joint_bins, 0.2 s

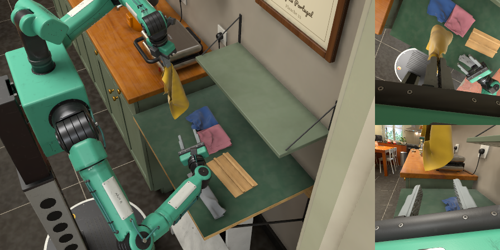R joints 6 45 -29 101 145 -51 -120, 494 -167 202, 22 97 10, 93 -24 29, 56. L joints 106 17 -84 106 97 -100 109, 496 -9 469, 18 7 -98, 33 -94 -1, 4. Torso joints 764. Base. Camera 25 -1251 1504, 28 63 -72, 89 -45 -5

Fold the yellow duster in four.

123 119 136 127 122 126 124 129 138 126 119 125 136 133 150 0 129 128 128 128
